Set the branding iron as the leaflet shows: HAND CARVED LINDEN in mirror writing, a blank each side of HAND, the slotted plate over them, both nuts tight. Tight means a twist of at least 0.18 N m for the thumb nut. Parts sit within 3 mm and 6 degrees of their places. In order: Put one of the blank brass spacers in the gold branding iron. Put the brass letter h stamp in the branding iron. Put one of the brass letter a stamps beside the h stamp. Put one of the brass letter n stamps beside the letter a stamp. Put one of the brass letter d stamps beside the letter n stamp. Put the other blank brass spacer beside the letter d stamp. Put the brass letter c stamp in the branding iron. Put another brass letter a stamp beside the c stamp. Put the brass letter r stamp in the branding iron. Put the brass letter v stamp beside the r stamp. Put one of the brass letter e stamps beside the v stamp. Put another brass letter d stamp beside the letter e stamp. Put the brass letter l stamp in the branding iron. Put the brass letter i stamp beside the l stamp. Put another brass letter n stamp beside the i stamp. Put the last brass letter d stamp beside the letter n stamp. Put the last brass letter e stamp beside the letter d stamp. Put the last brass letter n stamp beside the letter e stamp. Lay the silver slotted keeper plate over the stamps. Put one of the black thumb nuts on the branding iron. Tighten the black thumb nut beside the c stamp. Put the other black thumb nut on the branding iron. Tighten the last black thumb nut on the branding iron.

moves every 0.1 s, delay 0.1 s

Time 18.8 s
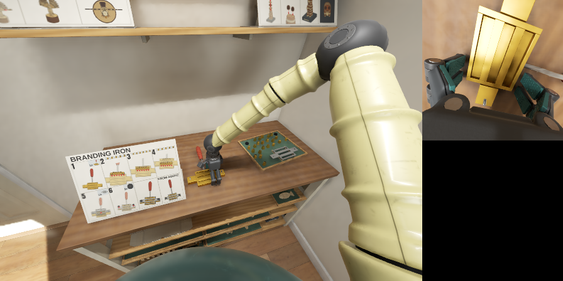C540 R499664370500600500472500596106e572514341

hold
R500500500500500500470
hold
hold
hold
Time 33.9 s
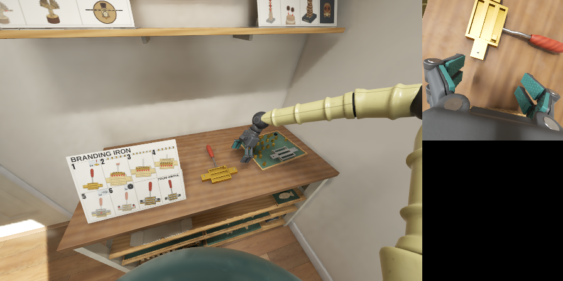C540 R541646395466593489470500595112e630532324

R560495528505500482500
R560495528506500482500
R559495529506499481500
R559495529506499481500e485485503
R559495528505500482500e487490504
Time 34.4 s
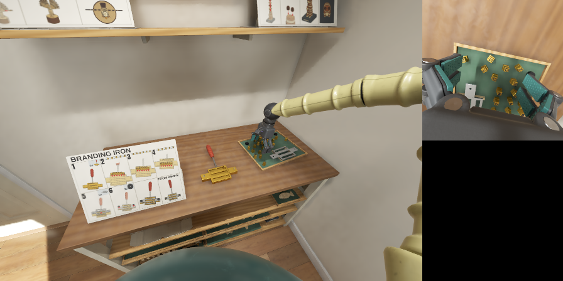C540 R573644410496600499470500595112e626522322

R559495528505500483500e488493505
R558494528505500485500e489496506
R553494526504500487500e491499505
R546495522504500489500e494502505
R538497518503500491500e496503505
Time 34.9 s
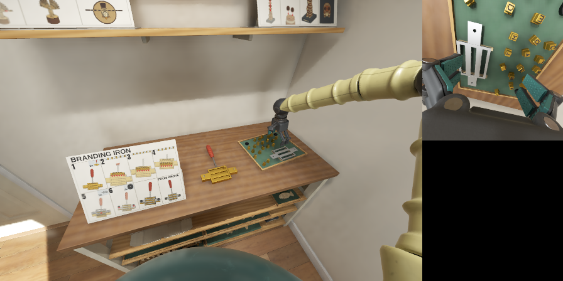C540 R604641425523597507470500595112e621520324

R530497514502500494500e498504504
R521498510502500496500e499504504
R513499506501500497500e499502502
R505499503
hold
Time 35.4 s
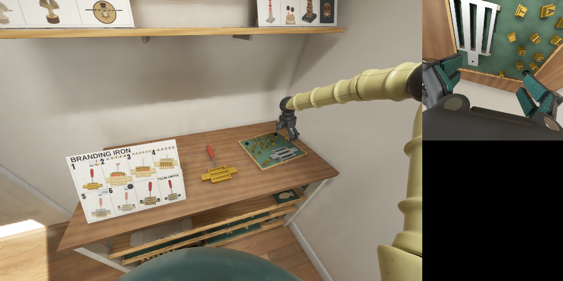C540 R619640432532594510470500595112e621522326

hold
hold
hold
R491499499
R479499498
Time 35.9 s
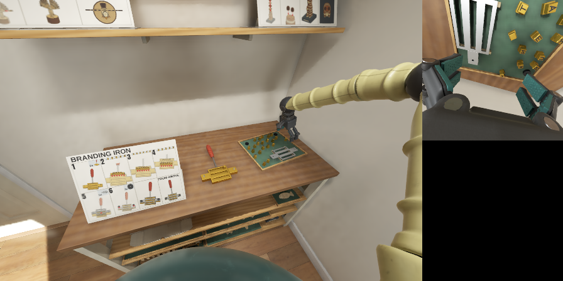C540 R619640432532594510470500595112e621522326

R466499496
R456500495e482492507
R450500495e479492508
R447500495e475491509
R450500495500500500500e475492509
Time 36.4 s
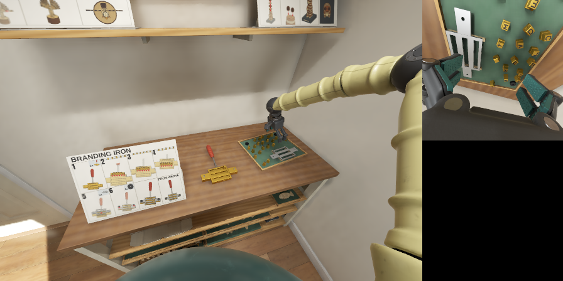C540 R598640430533594510470500595112e612519329

R456500495e478494507
R464500496e482496506
R472499497
R481500498
R487500498
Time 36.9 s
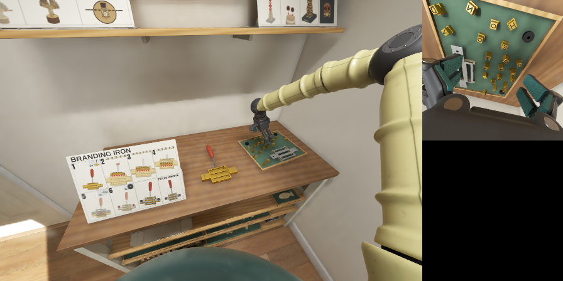C540 R578640428533594510470500595112e600515333

R494500499
R498499500
hold
hold
hold
R494498499500503502500
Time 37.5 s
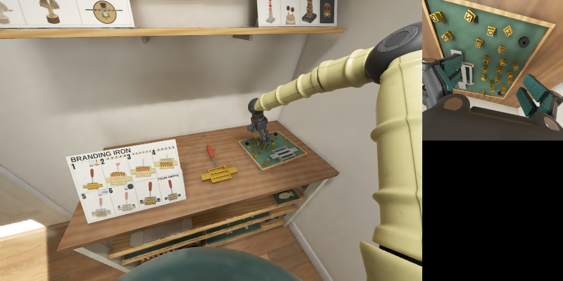C540 R576640428532594510470500595112e598515334

R487497499499508504460
R477502500499517509460
R469508501499525514460e504517509
R469513501499529516460e508520508
R472515500501529517460
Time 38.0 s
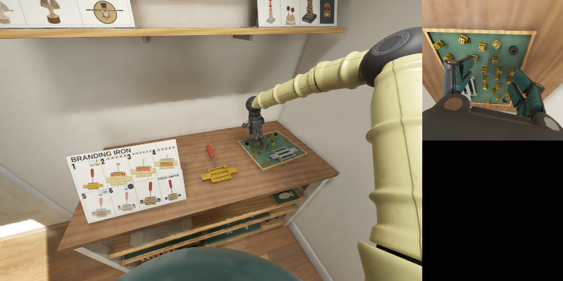C540 R567641427522598503493499600072e599518336

R477518499502524514462
R483519499502518511500
R491519500501510506500
R498515500501504502500
R500508500
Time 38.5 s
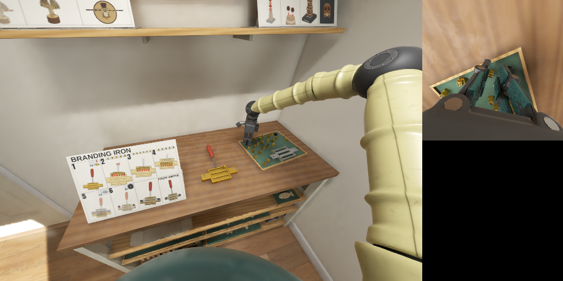C540 R556650427501600500532500595019e601525339

hold
hold
hold
hold
hold
hold
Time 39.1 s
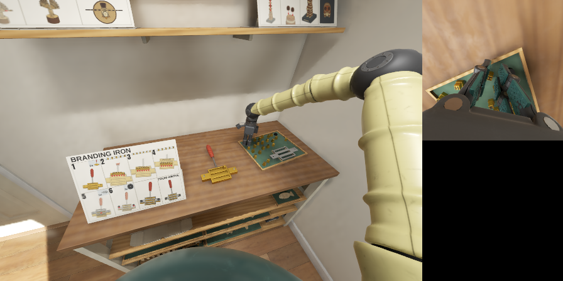C540 R556652427500600500533500595019e601526339

R501507499500499500500
R502514499500498501500
R501516499
R500511500
R499505499
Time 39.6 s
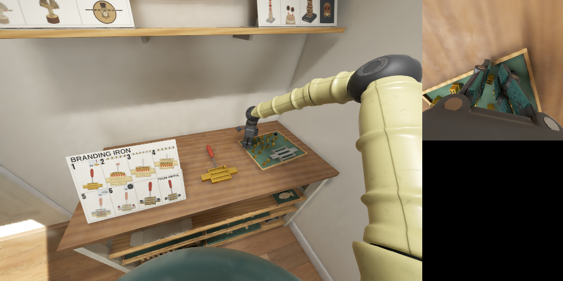C540 R556658427499600500531500595019e601529340

R499501499500500500481
hold
hold
hold
R500498500e502502500
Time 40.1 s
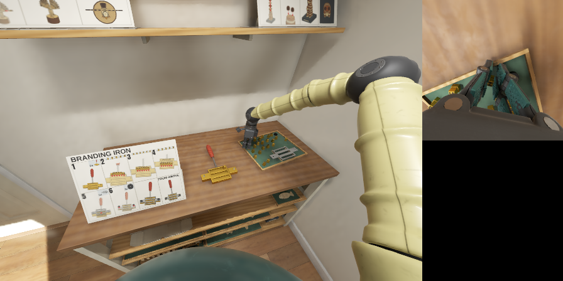C540 R556659427499600500531500595012e601530340

R500490500e503497497
R498480498e503489494
R490471490501497499500e501479490
R479468480502492499500
R465475468503488499500
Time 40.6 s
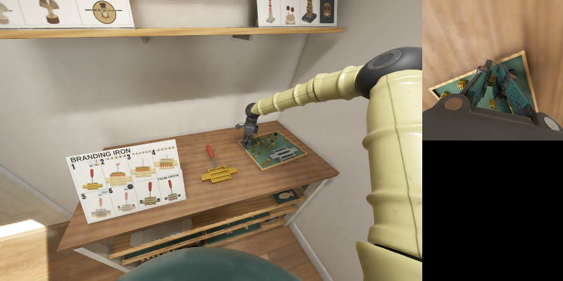C540 R553650424500600502528499596012e602525338

R456485459503484499500
R451494454504482499500
R451498453505481500500e483476491
R452499453505480500500e483479492
R453500454505481501500
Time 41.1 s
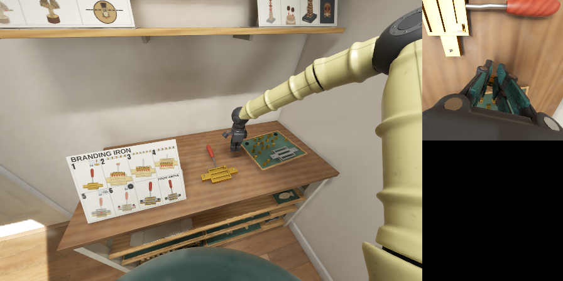C540 R530644401500599511496489599012e595509331

R456501458504483501500
R460503462503487501500
R468505470502491501500e477491500
R476508477501493501500
R487510488
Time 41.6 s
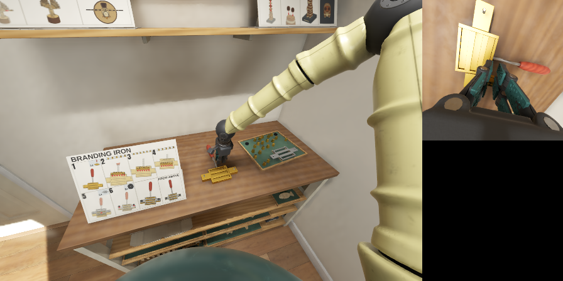C540 R509645381495598517472483594012e581499329

R495511496
R500507500
R501503500
hold
hold
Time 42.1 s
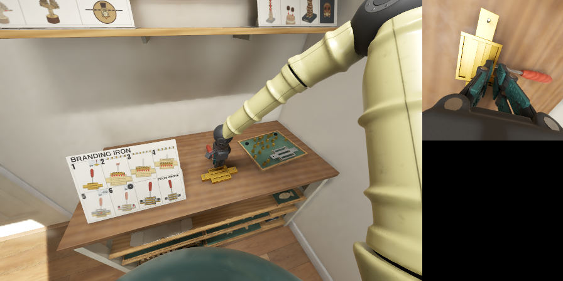C540 R507649379494598516470483594012e576500330

hold
hold
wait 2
R501504499
R502509499
R501512499
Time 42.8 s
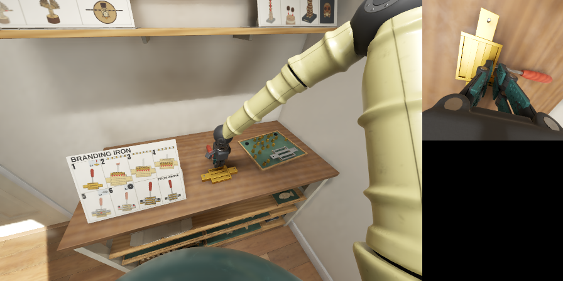C540 R507650379494598516470483594012e576500331

R500510500
R500509500
R500508500
R502505499
R503502498499501499500
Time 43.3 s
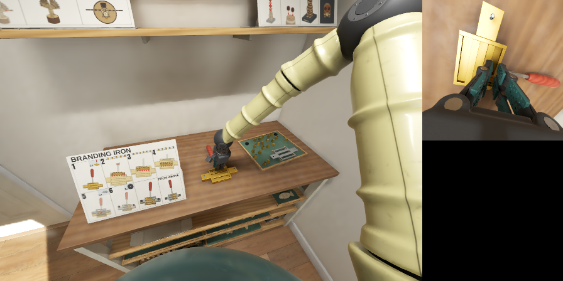C540 R508656379494598516470483594012e573502333

R502502500495501498500
R501503503490500496500
R501504504488500496500
R500504503491500498500
R500502501495500499500
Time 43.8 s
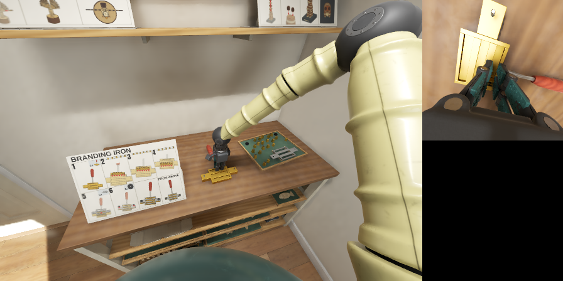C540 R508657379499600504470495595012e578509337

hold
hold
R501500500500500500515
R501500500500500499507
R500500500
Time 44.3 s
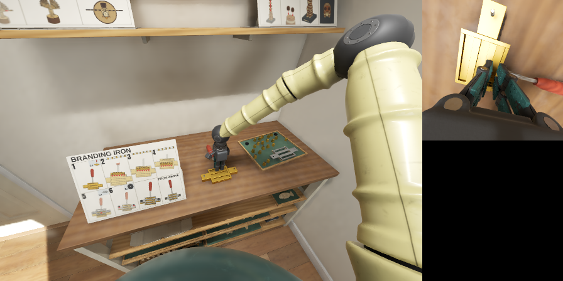C540 R508658380499600500470500595016e581513339

hold
R499498500
R499488500500501501500
R502478503500503501500e512491491
R517475514500511500500e520491489
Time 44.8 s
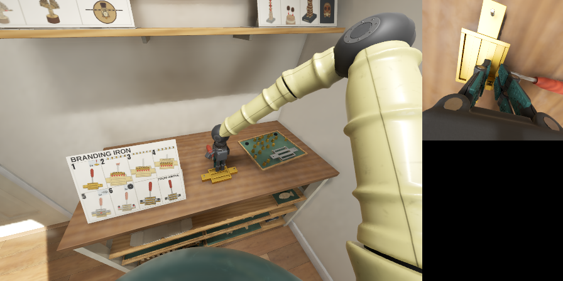C540 R508656380500600500470500596019e581511337

R534478526500520500500
R546485535500527500500
R552491540500533500500
R552494540500536500500e518503495
R550496538500536500500e514505497
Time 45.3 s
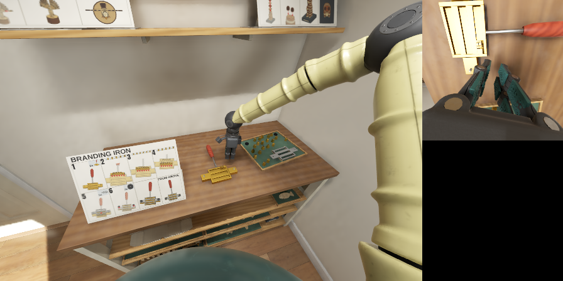C540 R526646394499600500510500599019e592508332

R548498536500536499500e508504499
R546499535500537499500
R545499533500537499500
R545499532501537499500
R546499531501537499500
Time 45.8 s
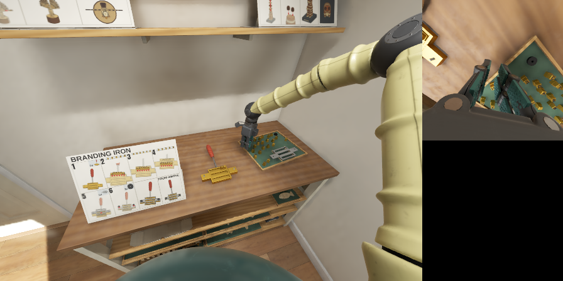C540 R553645414499600499572501570019e597511332

R546500531500537500500e503511506
R547500530500537500500e504513507
R549501530500537499500e501513508
R549500530501537499500e500515509
R549500530501537499500e501519510
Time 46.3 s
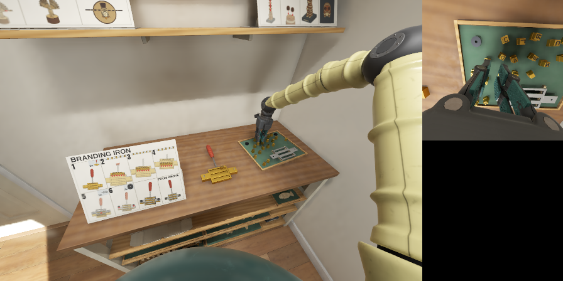C540 R576645429499600499599501514019e598517335

R553501531500536499500
R555503531500535499500
R553504531501532499500
R548505529501527499500
R539508523501520499500
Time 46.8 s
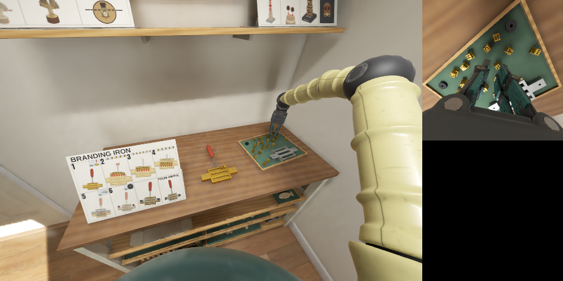C540 R607646448499600499582500443019e599531342

R528511517501513499500
R515513509501507499500
R505513503
R500507500
R498502499
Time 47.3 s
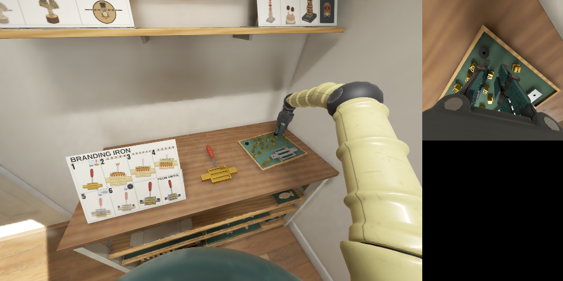C540 R621652456500600500567500426019e600546347

hold
hold
hold
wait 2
R499507500
R499515501499500501500
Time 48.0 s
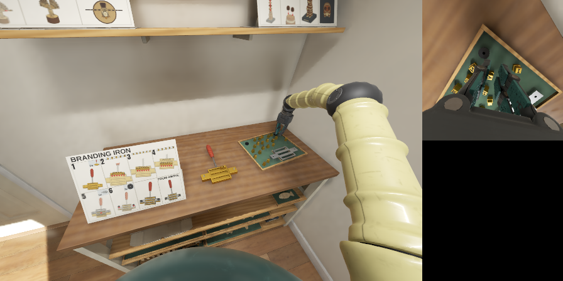C540 R620652456500600500568500426019e600546347

R499517501
R500512500500500500500
R500505499
R500500499500500500481
R499499500500500500500
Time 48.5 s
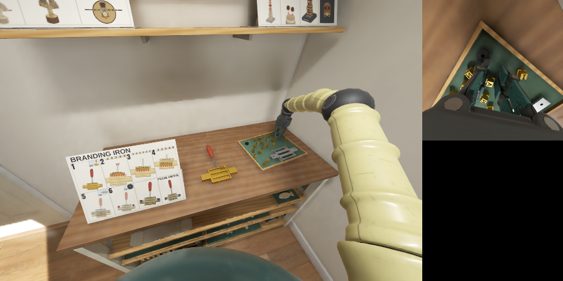C540 R620659456499600500568500426019e600551348

hold
hold
R500498499
R500490499
R498481499500499500500
